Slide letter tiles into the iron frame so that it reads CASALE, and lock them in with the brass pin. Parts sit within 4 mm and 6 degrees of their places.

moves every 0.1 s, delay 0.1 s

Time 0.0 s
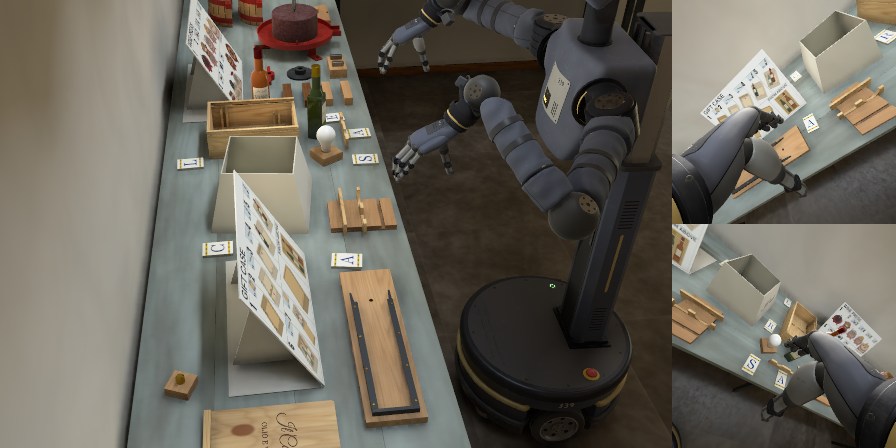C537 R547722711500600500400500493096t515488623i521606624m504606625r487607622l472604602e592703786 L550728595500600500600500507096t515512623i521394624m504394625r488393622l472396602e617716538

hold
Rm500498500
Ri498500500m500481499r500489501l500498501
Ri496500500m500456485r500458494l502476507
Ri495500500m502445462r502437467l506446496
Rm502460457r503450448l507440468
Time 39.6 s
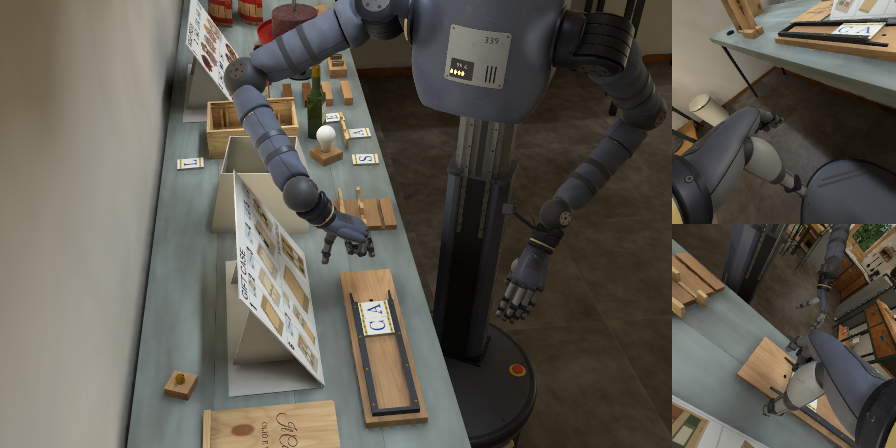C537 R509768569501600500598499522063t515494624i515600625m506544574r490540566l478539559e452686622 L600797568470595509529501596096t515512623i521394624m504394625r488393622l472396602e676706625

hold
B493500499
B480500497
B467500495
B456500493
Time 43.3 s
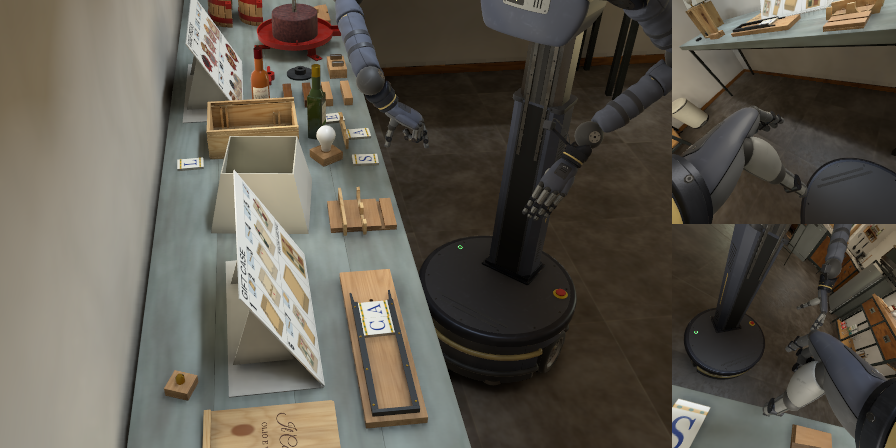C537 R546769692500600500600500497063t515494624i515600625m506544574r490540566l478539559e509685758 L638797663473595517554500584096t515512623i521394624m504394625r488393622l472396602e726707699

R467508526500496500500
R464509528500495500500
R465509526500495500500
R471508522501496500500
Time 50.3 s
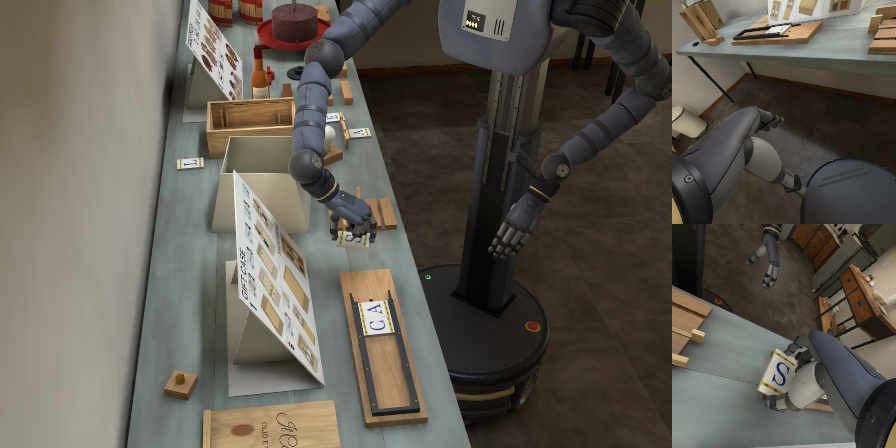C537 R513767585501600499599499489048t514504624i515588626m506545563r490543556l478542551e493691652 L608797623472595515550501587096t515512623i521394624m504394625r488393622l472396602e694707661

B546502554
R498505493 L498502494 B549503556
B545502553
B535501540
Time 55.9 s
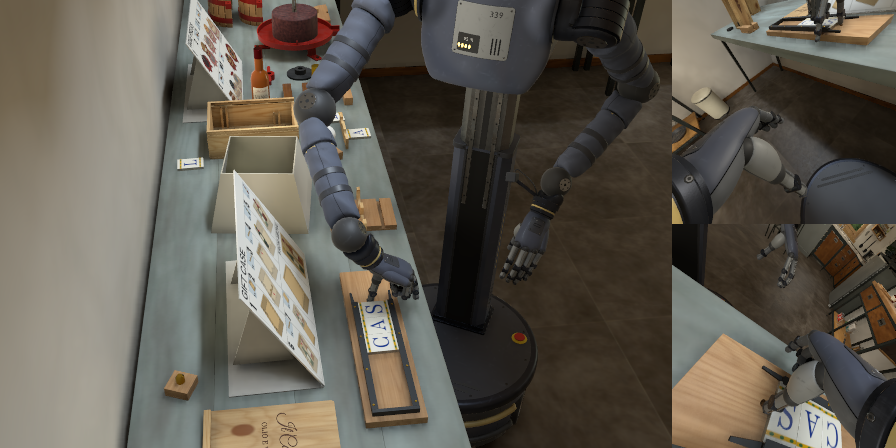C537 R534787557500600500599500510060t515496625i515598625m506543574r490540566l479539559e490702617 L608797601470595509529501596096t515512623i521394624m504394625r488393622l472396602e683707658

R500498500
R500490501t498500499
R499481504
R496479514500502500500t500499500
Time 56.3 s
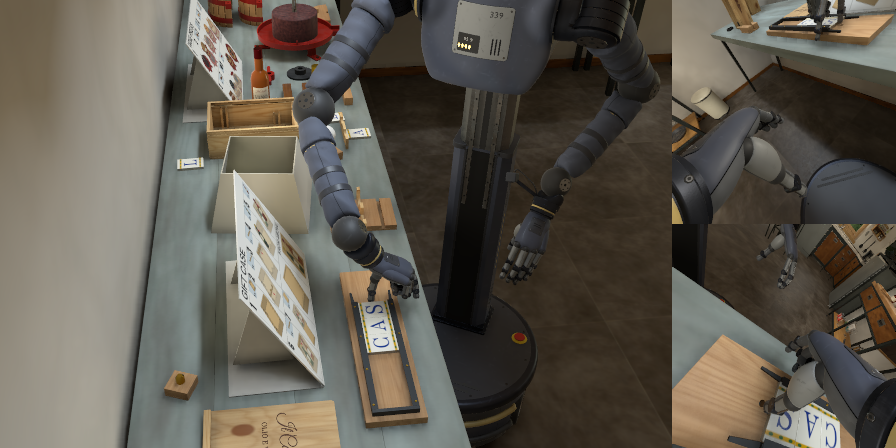C537 R534783558500600500599500510059t513497624i515598625m506543574r490540566l479539559e486700618 L608797601470595509529501596096t515512623i521394624m504394625r488393622l472396602e683707658

R493481525500504499500t501499500
R489484538499506499500
R487487547499508500500t501506500i500495500
R487489552499508500500i500489500
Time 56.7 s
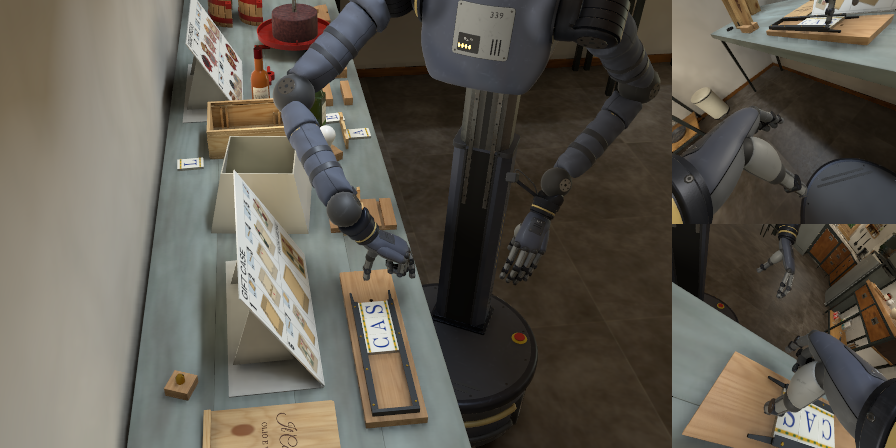C537 R530776570500600499600500503060t514496624i515598625m506543574r490540566l479539559e471696634 L608797601470595509529501596096t515512623i521394624m504394625r488393622l472396602e683707658

R488491552499508499500t501506500i500495500
R489492552499508499500t501506500i500495500
R489493552500508500500t500506500i500496500
R489494552500509500500t500503500i500498500
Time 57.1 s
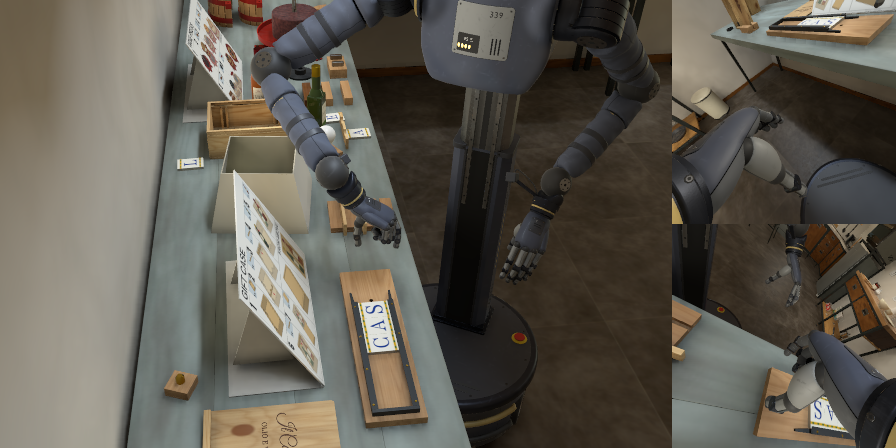C537 R525772593500600497599500490047t515504624i515589625m506543574r490540566l479539559e460688656 L608797601470595509529501596096t515512623i521394624m504394625r488393622l472396602e683707658

R489495552499509500500
R489495552499508500500
R490495552499508500500
R491496552499509500500
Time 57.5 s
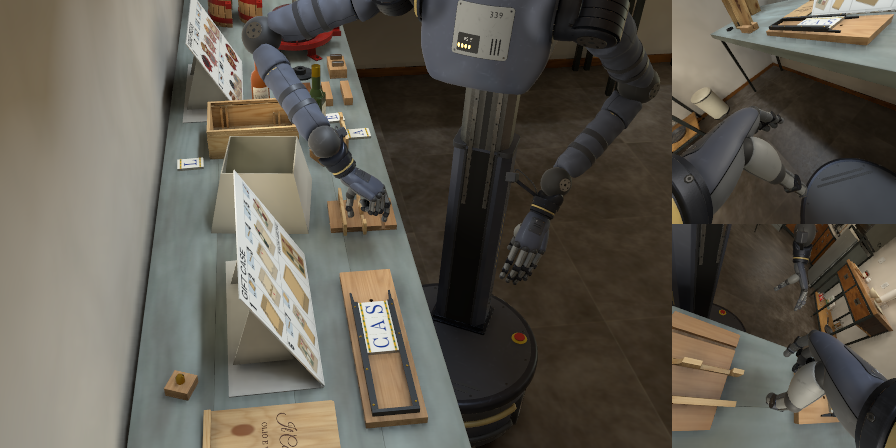C537 R519769616499600495597500477044t515506624i515587625m506543574r490540566l479539559e456677677 L608797601470595509529501596096t515512623i521394624m504394625r488393622l472396602e683707658

R491496553499509500500
R492496553499509500500
R494496553499510500500
R496497551499510500500
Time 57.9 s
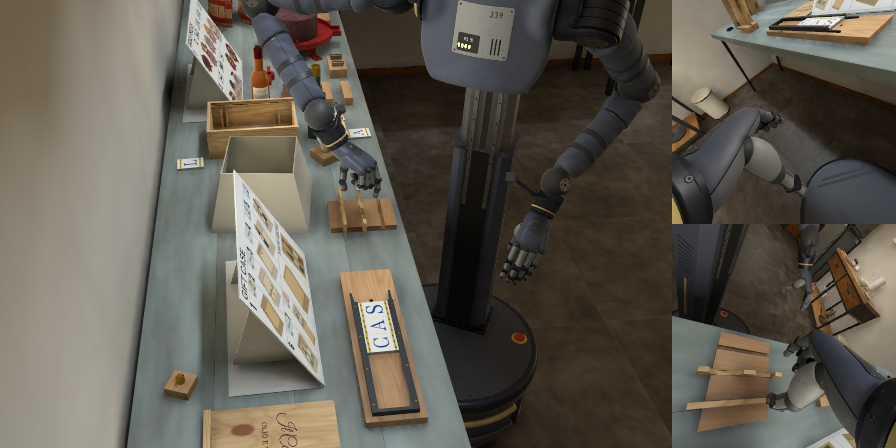C537 R515767643498600493592499461044t515506624i515587625m506543574r490540566l479539559e456661692 L608797601470595509529501596096t515512623i521394624m504394625r488393622l472396602e683707658

R497497548499509501500
R497499537500507501500
R499500524500505500500
R500500517500503500500
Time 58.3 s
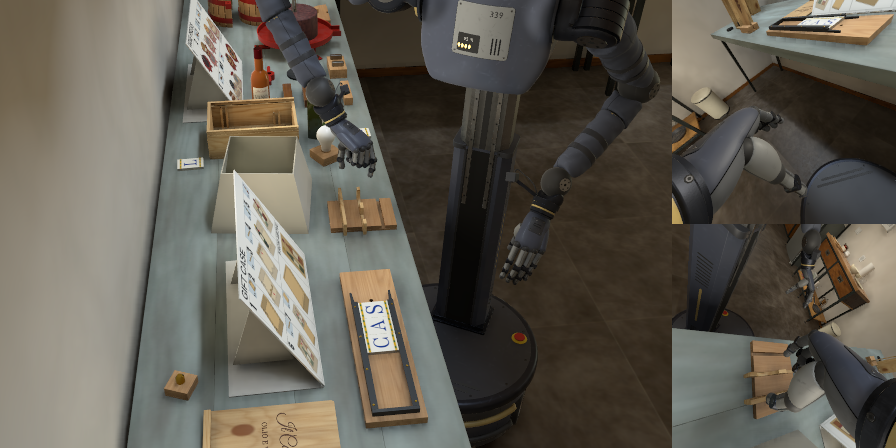C537 R514766659496600493587500451044t515506624i515587625m506543574r490540566l479539559e457652697 L608797601470595509529501596096t515512623i521394624m504394625r488393622l472396602e683707658

R499499516500503500500
R499499517500504500500
R500499517499503500500
R501499525499505500500
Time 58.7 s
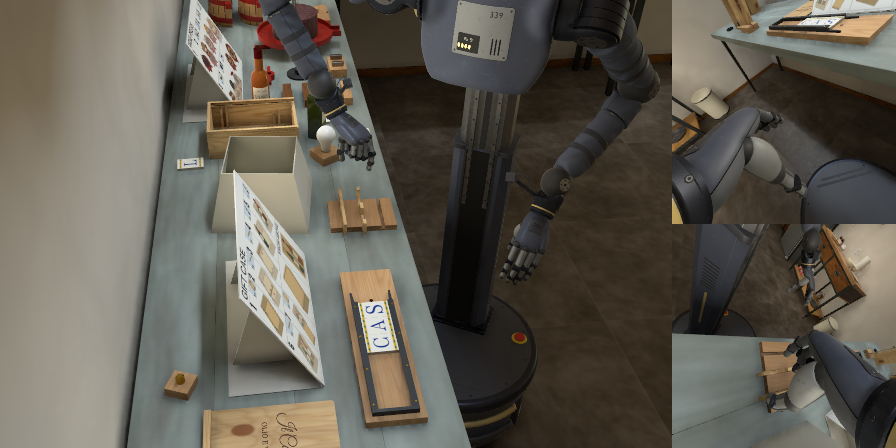C537 R514766667495600492585500447044t515506624i515587625m506543574r490540566l479539559e457650698 L608797601470595509529501596096t515512623i521394624m504394625r488393622l472396602e683707658

R502500541499509500500
R504500551499512501500
R505501554499514501500
R507502553499515502500
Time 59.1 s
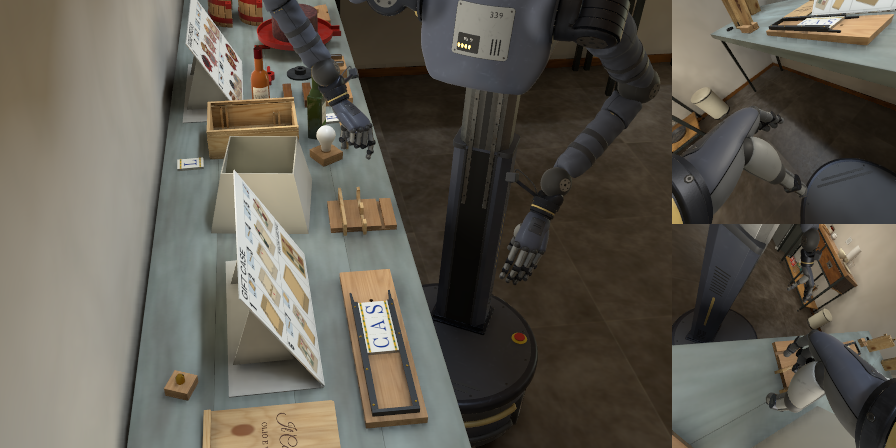C537 R515766684494599492576499435044t515506624i515587625m506543574r490540566l479539559e458651698 L608797601470595509529501596096t515512623i521394624m504394625r488393622l472396602e683707658

R508502552499515502500
R508503552498516502500
R507504552498517502500
R506505552499517502500
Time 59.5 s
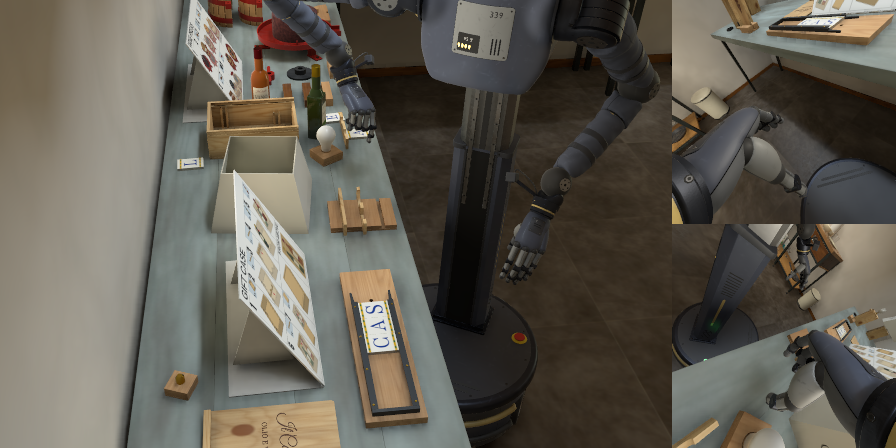C537 R518767708489599491558499419044t515506624i515587625m506543574r490540566l479539559e461666701 L608797601470595509529501596096t515512623i521394624m504394625r488393622l472396602e683707658

R504506552499518503500
R502506551499518503500
R501507549500518502500
R500508543500516502500
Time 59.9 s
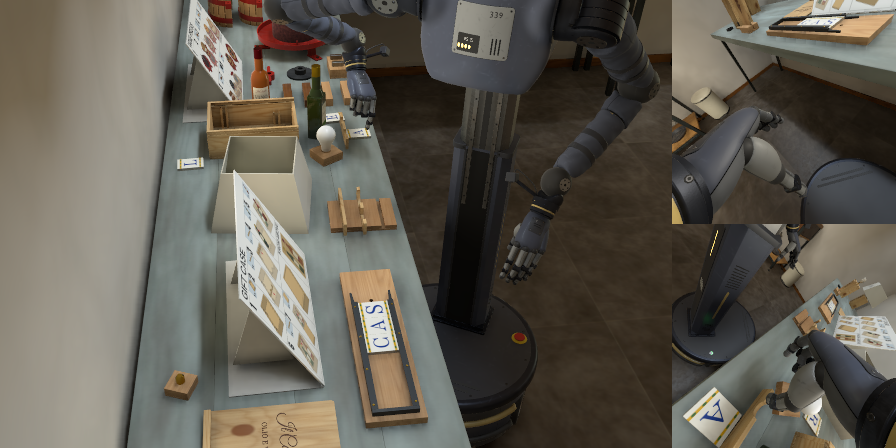C537 R520769731484599493534499406044t515506624i515587625m506543574r490540566l479539559e472682710 L608797601470595509529501596096t515512623i521394624m504394625r488393622l472396602e683707658

R499509536500514503500
R498509526500511503500
R499509516500507502500
R499508508
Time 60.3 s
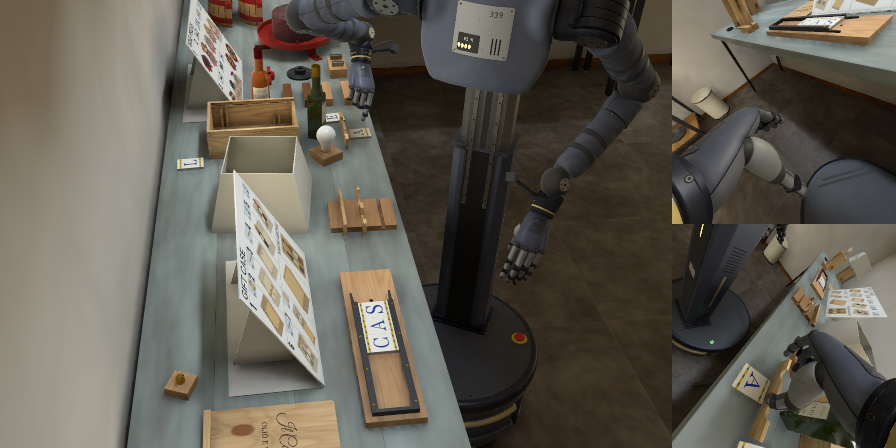C537 R519773747480598496515499401044t515506624i515587625m506543574r490540566l479539559e482688717 L608797601470595509529501596096t515512623i521394624m504394625r488393622l472396602e683707658

R499505503501502500500
hold
R499501500
hold
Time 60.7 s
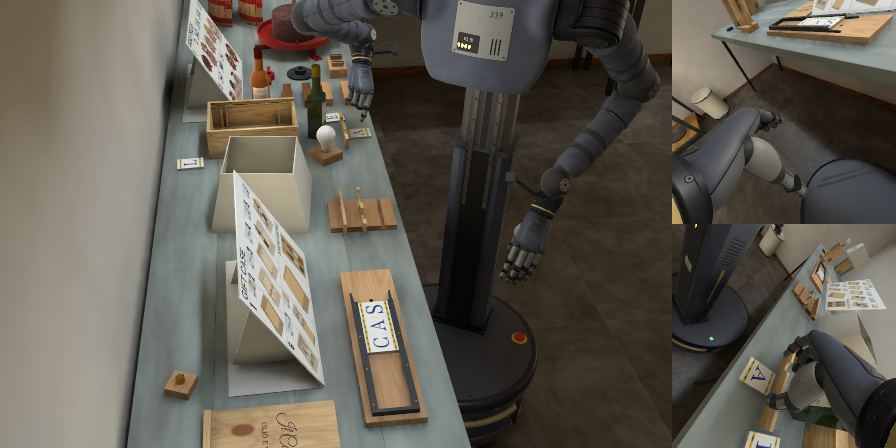C537 R519775748480598497514500401044t515506624i515587625m506543574r490540566l479539559e483689718 L608797601470595509529501596096t515512623i521394624m504394625r488393622l472396602e683707658

hold
hold
R501510500500499500500
R501521500500498500500
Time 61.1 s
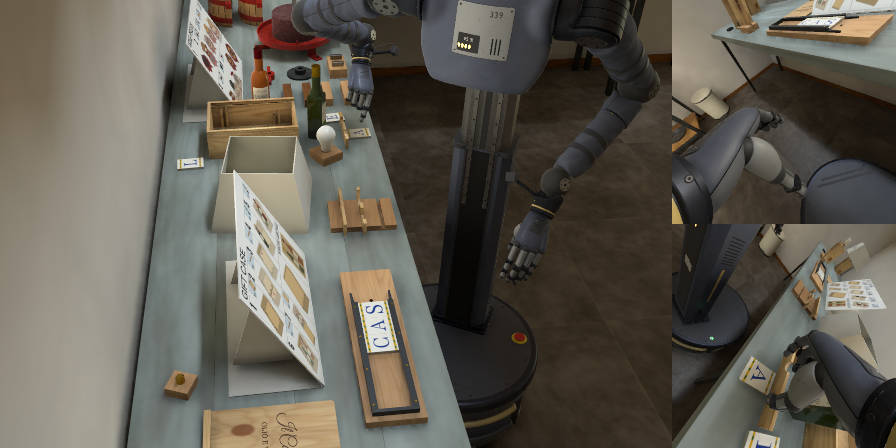C537 R519776748480598497514500401044t515506624i515587625m506543574r490540566l479539559e484690718 L608797601470595509529501596096t515512623i521394624m504394625r488393622l472396602e683707658

R502525500
R501526500e514516499
R501525500
R501521500500499500500
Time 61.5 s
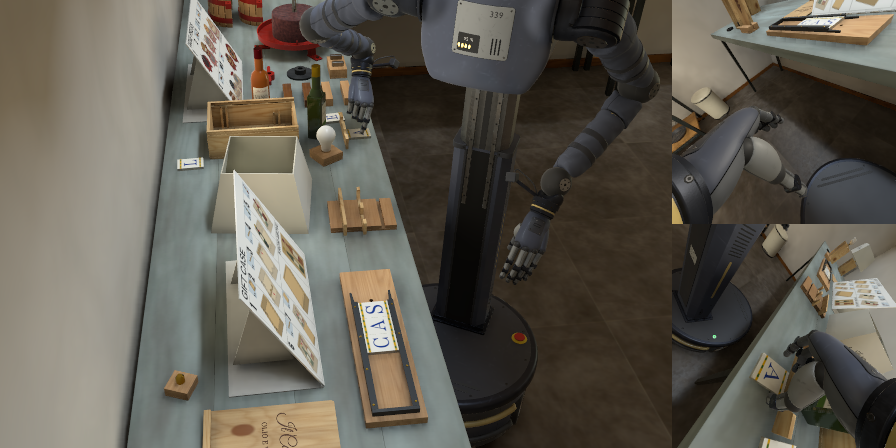C537 R519788748481598496515499401044t515506624i515587625m506543574r490540566l479539559e490696718 L608797601470595509529501596096t515512623i521394624m504394625r488393622l472396602e683707658

R500514500
R500508500t500505500i500496500
R500505500t500513500i500488500
R500505499i500488500
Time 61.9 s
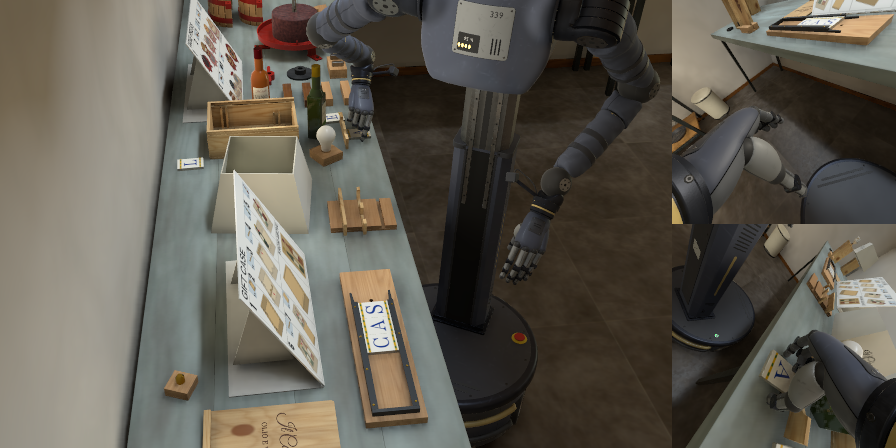C537 R520792748481598496516499401038t513510624i514584625m506543574r490540566l479539559e493698718 L608797601470595509529501596096t515512623i521394624m504394625r488393622l472396602e683707658

R499505499t501512500i500488500
Rt502510500i501489500
Rt502501500i501497500
Rt502508499i502490499m500500498r500500499l500500498
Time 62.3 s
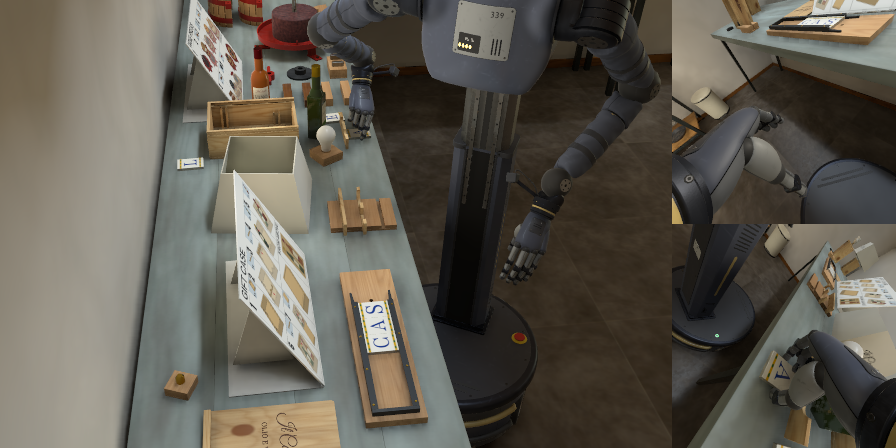C537 R520792748481598496516499401031t513515624i514580626m506543574r490540566l479539559e493698718 L608797600470595509529501596096t515512623i521394624m504394625r488393622l472396602e683707658

Rt503514498i503484497m500500497r500500497
Rt503516498i503482497m500500497l501500497
R499503499t503516498m500500497r500500497
R499494499m500500497r500500497l501501498
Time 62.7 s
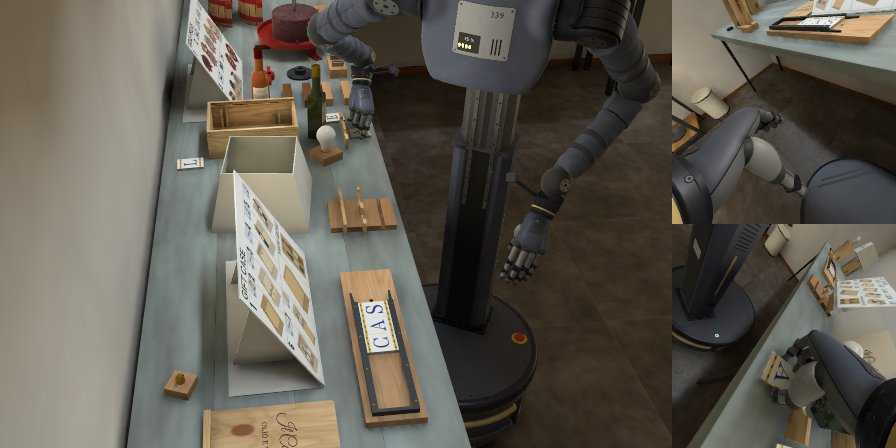C537 R520792748480598496516500401028t514516624i515576625m506543570r490540562l479539556e493698718 L608797601470595509529501596096t515512623i521394624m504394625r488393622l472396602e683707658

R498483499500501500500i502485498m500500497l500500498
R499473500t501517498m500500497r500500497l500500498
R500469499500501500500
R500470496m500500497r500501497l500501498
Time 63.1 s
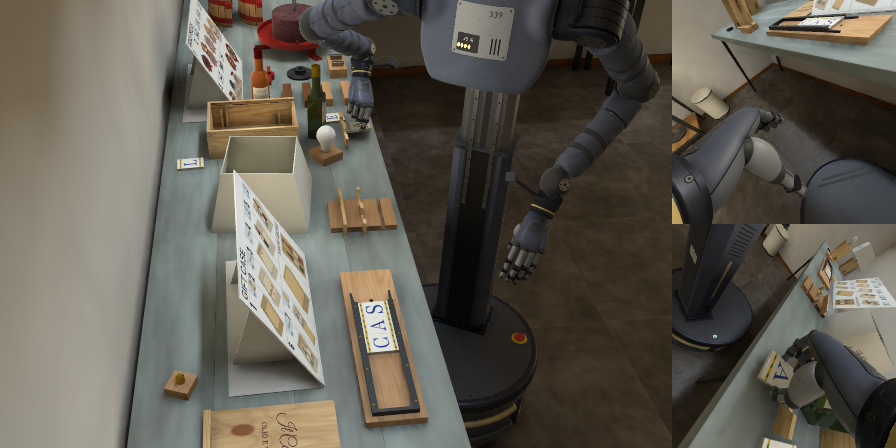C537 R519782747480598497515500401028t515517624i515577625m506543567r490540559l479539554e487693718 L608797601470595509529501596096t515512623i521394624m504394625r488393622l472396602e683707658

R500473492499501500500
R501478479
R502483465500501500500t501516497m500501498r500501498l500501498
R503488454e475486482
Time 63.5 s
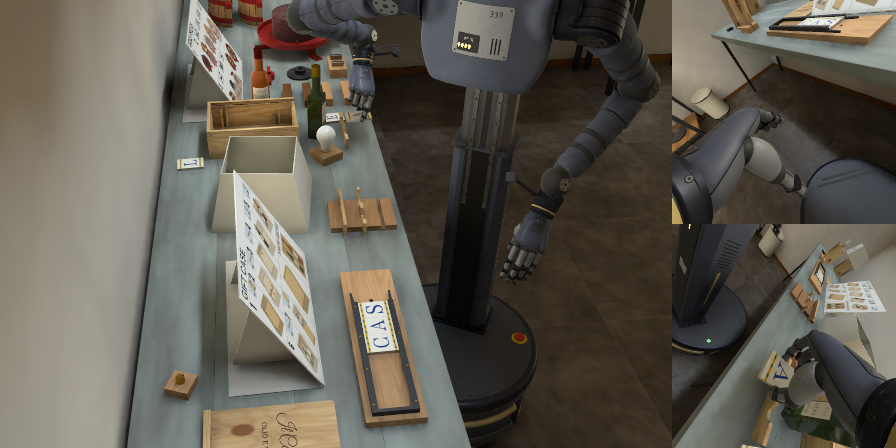C537 R520771736480598497513500401028t515517625i515577625m506544564r490542557l478541552e477686714 L608797601470595509529501596096t515512623i521394624m504394625r488393622l472396602e683707658

R504492448
R504495446i501484497m500501499r499502499l500501500
R503497446
R503498446
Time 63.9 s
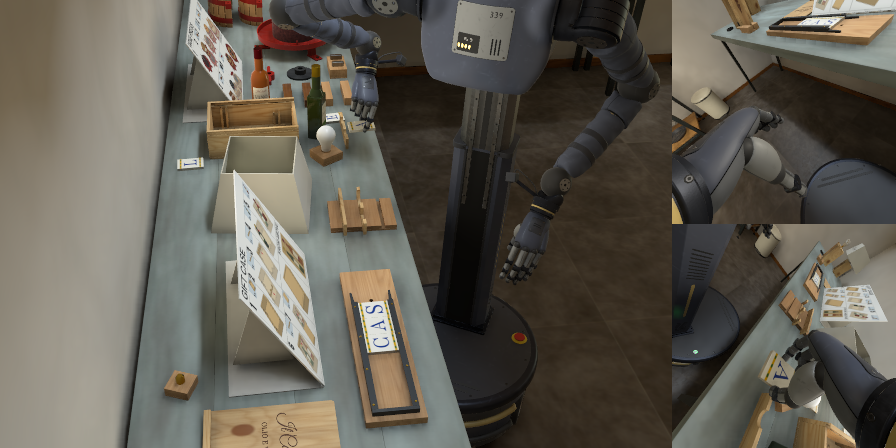C537 R521769715480598497513500401029t515517625i515577625m506545563r490543556l478542551e468679707 L608797601470595509529501596096t515512623i521394624m504394625r488393622l472396602e683707658

R502499446
R501500446
R501500446
R501500446
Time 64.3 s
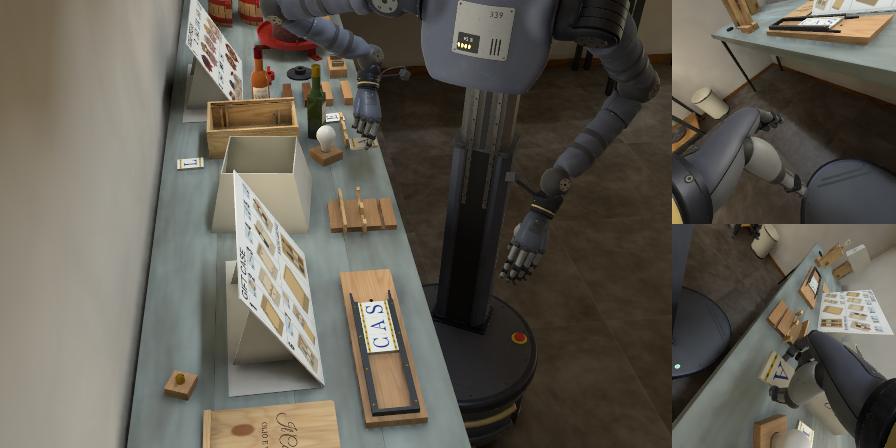C537 R522769691480598497513500401029t515517625i514577625m506545563r490543556l478542551e464675702 L608797601470595509529501596096t515512623i521394624m504394625r488393622l472396602e683707658

R500500447
R500500447
R499500446e497506488
R499500446e497509486
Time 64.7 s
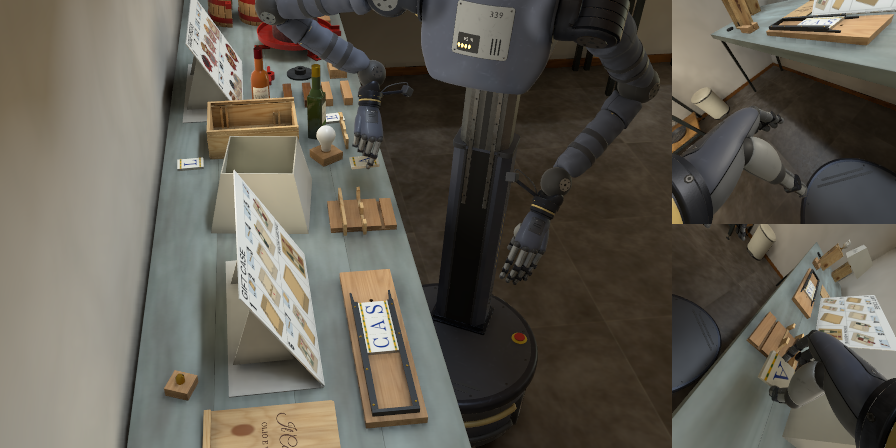C537 R522769667480598497513500401029t515517625i514577625m506545563r490543556l478542551e462675698 L608797601470595509529501596096t515512623i521394624m504394625r488393622l472396602e683707658

R499500446
R499501446
R498501446t499516497
R498500446500501500500
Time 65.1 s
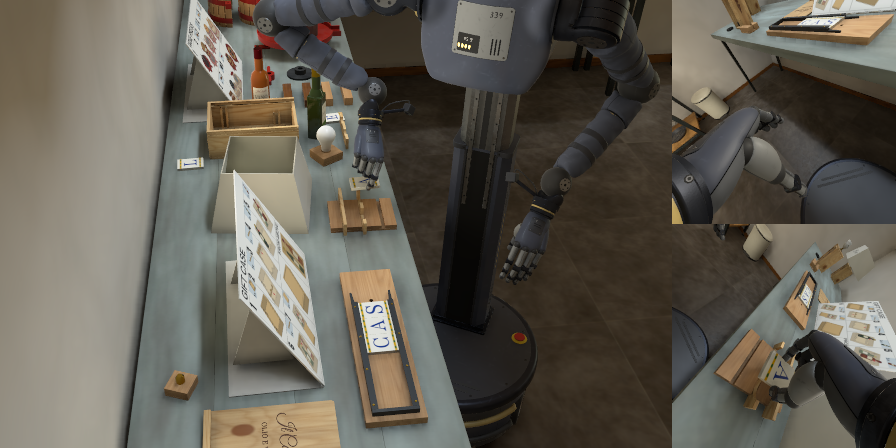C537 R521770640480598497513500401029t514517625i514577625m506545563r490543556l478542551e461681692 L608797601470595509529501596096t515512623i521394624m504394625r488393622l472396602e683707658

R499500446
R499501447e501519472
R499502447e501518469
R499501446e503518468
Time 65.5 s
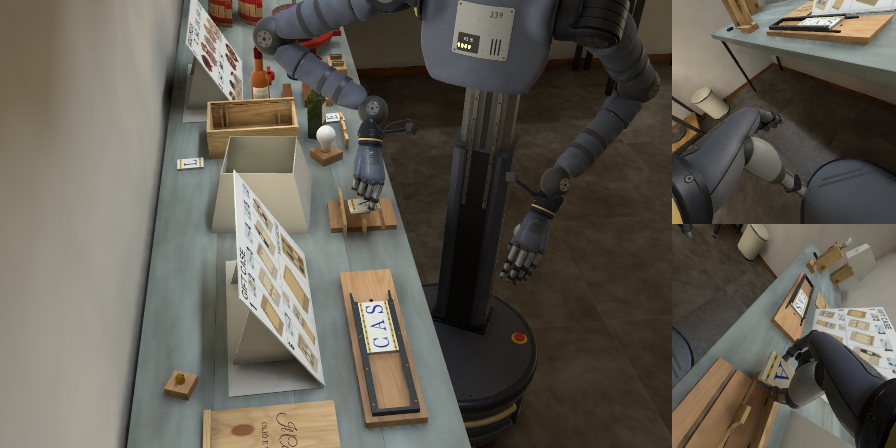C537 R521770616480598498512500401029t513517624i514577625m506545563r490543556l478542551e462689680 L608797601470595509529501596096t515512623i521394624m504394625r488393622l472396602e683707658

R499501446499501500500t502516497e504517467
R499502447e506515466
R499502447e507513465
R499503448e508511465
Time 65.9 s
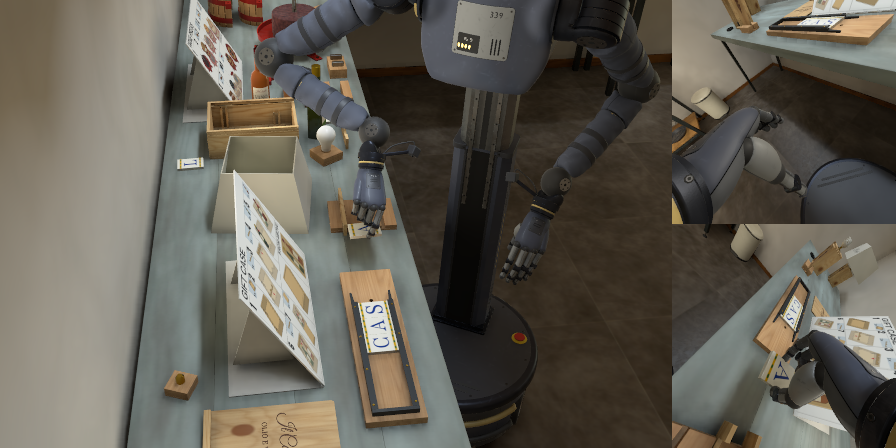C537 R520771595480598497512499401029t514517624i514577625m506545563r490543556l478542551e465696665 L608797601470595509529501596096t515512623i521394624m504394625r488393622l472396602e683707658

R499504450e509510466
R499505457e509508470
R499506465
R499507476
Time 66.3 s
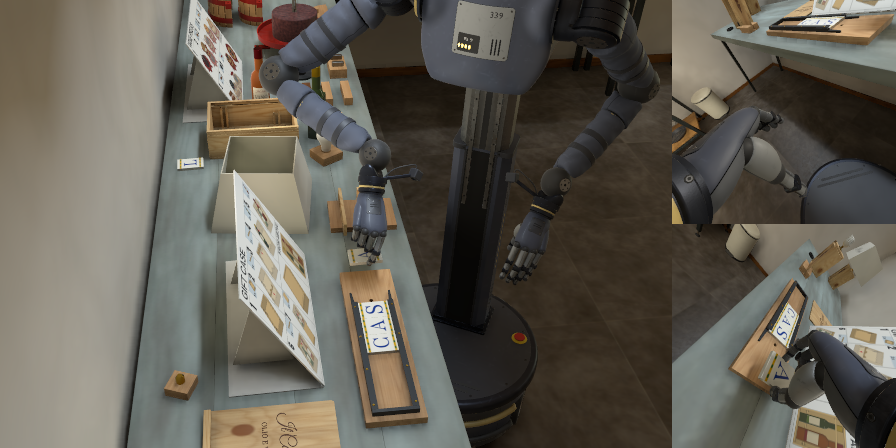C537 R520774574480598497511500401029t514517624i514577625m506545563r490543556l478542551e468700651 L608797601470595509529501596096t515512623i521394624m504394625r488393622l472396602e683707658

R500507487
R500504495
R500502498
hold
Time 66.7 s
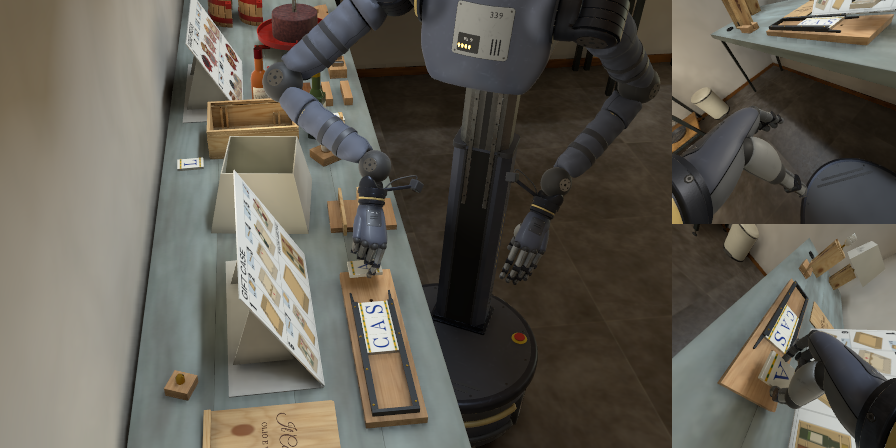C537 R520776571480598497511499401029t514517624i514577625m506545563r490543556l478542551e470701649 L608797601470595509529501596096t515512623i521394624m504394625r488393622l472396602e683707658

hold
hold
R504509500
R507518500500499500500
R506521500
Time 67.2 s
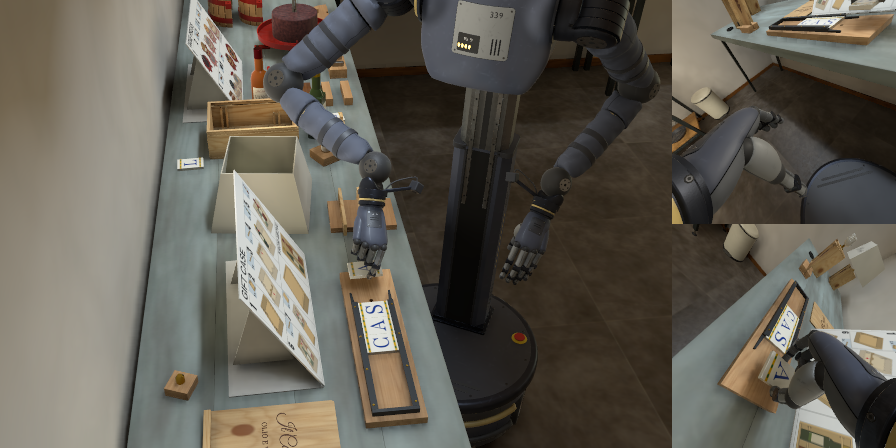C537 R521779571480598497512499401029t514517624i514577625m506545563r490543556l478542551e472704648 L608797601470595509529501596096t515512623i521394624m504394625r488393622l472396602e683707658

R503519500500499500500
R501513500
R500508501
R500505501
